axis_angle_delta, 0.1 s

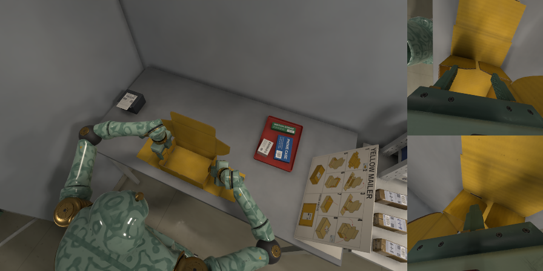R 571 -124 49, 34 55 -76, -79 -27 -55, 0. L 546 129 87, 1 -1 -100, 100 2 1, 76. Base. Camera 213 -281 1029, 45 25 -86, 43 -90 -4

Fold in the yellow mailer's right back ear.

right position: 0.5 2.7 -0.1; rotation: -0.80 -0.60 0.05 9.6; gripper: 0.0
left position: 0.3 0.1 -1.3; rotation: -0.07 1.00 -0.01 0.6; gripper: 7.8
base: 0.0 0.0 0.0
